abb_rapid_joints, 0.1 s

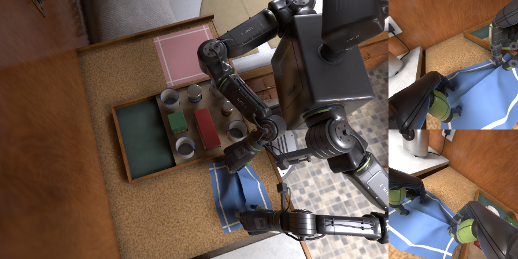R joints 83 -21 -89 102 46 -94 103, 269 251 68, -6 15 -99, 94 33 -1, 0, tips 15 40 123, 16 55 124, 7 45 63, -10 43 56, -22 42 51. L joints 108 135 -117 141 73 -50 24, 249 382 15, 6 -30 -95, -98 -19 0, 24, tips 15 -19 124, 15 -74 125, 6 -43 74, -10 -40 66, -21 -39 60. Torso joints 375. Base. Camera 428 395 969, -3 -32 -95, -100 9 0
T_ROB_R: MoveAbsJ [82.9,-20.9,-89.1,101.6,46.4,-94.1,103.1], vmax, fine, tool0;
T_ROB_R: g_MoveTo 0.0;
T_ROB_R: Set_thumb [15.4,40.5,123.0];
T_ROB_R: Set_index [16.3,55.2,124.4];
T_ROB_R: Set_middle [6.7,44.7,62.8];
T_ROB_R: Set_ring [-9.8,42.7,56.0];
T_ROB_R: Set_little [-22.1,41.5,50.9];
T_ROB_L: MoveAbsJ [107.7,135.3,-117.1,140.8,73.0,-50.3,24.4], vmax, fine, tool0;
T_ROB_L: g_MoveTo 24.5;
T_ROB_L: Set_thumb [14.9,-19.0,123.7];
T_ROB_L: Set_index [15.4,-73.7,125.0];
T_ROB_L: Set_middle [6.3,-43.3,74.2];
T_ROB_L: Set_ring [-10.0,-40.5,66.1];
T_ROB_L: Set_little [-21.5,-39.1,59.8];
Set_torso [375.0];
Set_base [0.0,0.0,0.0];

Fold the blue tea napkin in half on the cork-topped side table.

T_ROB_R: Set_thumb [15.4,44.8,121.7];
T_ROB_R: Set_index [16.5,50.6,122.5];
T_ROB_R: Set_middle [6.6,44.8,63.2];
T_ROB_R: Set_ring [-9.9,42.9,55.8];
T_ROB_R: Set_little [-21.6,41.6,51.6];
T_ROB_L: MoveAbsJ [107.8,135.5,-117.6,140.8,72.6,-49.9,24.3], vmax, fine, tool0;
T_ROB_L: g_MoveTo 21.0;
T_ROB_L: Set_thumb [14.9,-23.0,123.7];
T_ROB_L: Set_index [15.4,-69.7,125.0];
T_ROB_L: Set_middle [6.5,-43.3,73.4];
T_ROB_L: Set_ring [-9.9,-40.5,65.1];
T_ROB_L: Set_little [-21.4,-38.6,59.7];
Set_base [0.1,0.1,0.0];
